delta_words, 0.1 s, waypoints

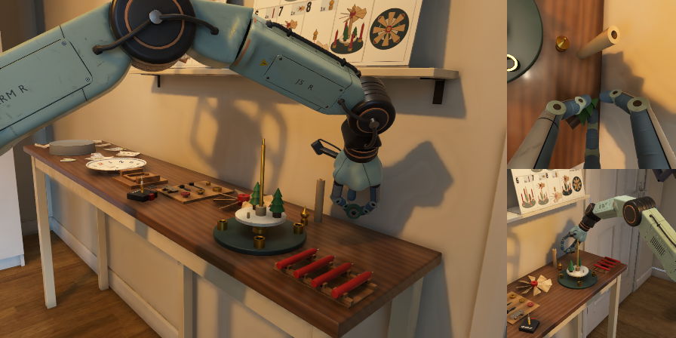R 215 238 753, 12 83 54, 92 -29 25, 19, tips 0 -10 148, 20 11 147, -17 12 150. Base. Camera 305, 1 22 98, 100 -4 0

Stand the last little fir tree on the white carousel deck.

R left 52 up 49 away 25 ccw 1 tipleft 1 close 17t500510493i501500500m504495498 B500500500
